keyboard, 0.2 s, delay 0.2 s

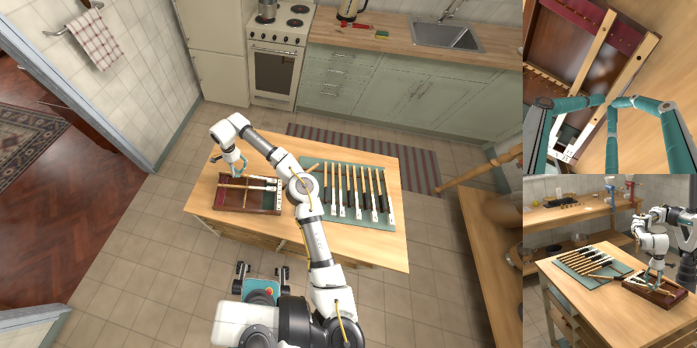R -114 824 448, 12 99 -5, 9 4 100, 6, tips 0 -14 198, 4 6 197, -3 6 197. Base. Camera 908, 0 88 47, 100 0 0

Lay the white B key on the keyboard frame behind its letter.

> z6
